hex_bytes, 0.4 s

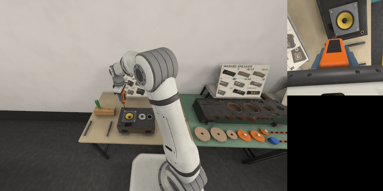R -162 514 510, -1 100 0, -18 0 -98, 42. Base. Head 2 44. Camera 816, 0 70 72, 100 0 0

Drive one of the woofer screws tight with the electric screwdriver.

7F384C85F800800800B5E800800800800800
